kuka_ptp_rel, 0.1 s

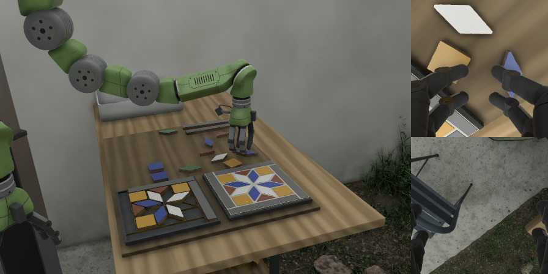R joints 11 -29 88 58 109 161 8, 446 -267 137, 0 0 -100, 0 100 0, 126, tips 18 -74 147, 18 74 147, -18 74 147, -18 -74 147. L joints 31 33 27 42 135 128 18, 564 484 62, 0 -1 -100, -8 100 -1, 25, tips 19 20 147, 18 -21 147, -18 -21 147, -18 20 146. Torso joints 748. Base. Camera 1056 -575 630, -47 78 -41, 87 49 -5

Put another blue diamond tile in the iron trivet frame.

L: PTP_REL {A1 0.99, A2 2.13, A3 -2.30, A4 -1.07, A5 1.35, A6 -2.24, A7 2.76}
L: GRIP(24.9)
